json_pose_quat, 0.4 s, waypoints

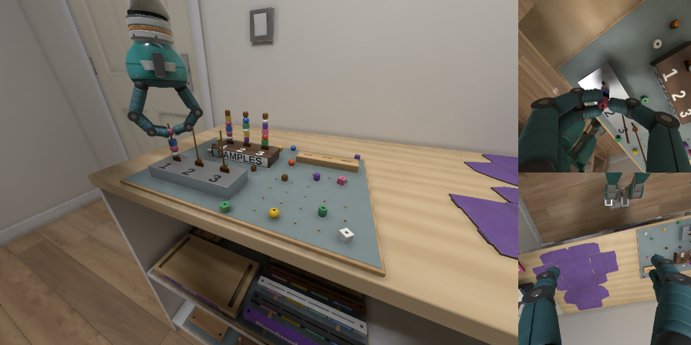R 371 -172 387, 0 0 -100, 0 100 0, 126, tips 0 -75 146, 12 74 147, -12 74 147. L 359 382 89, -5 2 -100, 89 -46 -5, 6, tips 0 13 129, 12 -10 131, -12 -10 131. Base. Head 34 29. Camera 178 51 190, 73 49 -48, 56 -83 0
{"right": {"position": [0.371, -0.172, 0.387], "rotation": [0.002, -0.001, -1.000, 0.000], "gripper": 0.126, "thumb": [0.000, -0.075, 0.146], "index": [0.012, 0.074, 0.147], "middle": [-0.012, 0.074, 0.147]}, "left": {"position": [0.359, 0.382, 0.089], "rotation": [0.019, -0.853, -0.522, 0.016], "gripper": 0.006, "thumb": [0.000, 0.013, 0.129], "index": [0.012, -0.010, 0.131], "middle": [-0.012, -0.010, 0.131]}, "base": [0.000, 0.000, 0.000], "head": [0.593, 0.504]}

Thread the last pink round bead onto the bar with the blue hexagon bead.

{"right": {"position": [0.371, -0.171, 0.388], "rotation": [0.000, 0.000, -1.000, 0.000]}, "left": {"position": [0.359, 0.383, 0.081], "rotation": [0.019, -0.851, -0.525, 0.015], "gripper": 0.005, "thumb": [0.000, 0.012, 0.128], "middle": [-0.012, -0.009, 0.130]}}
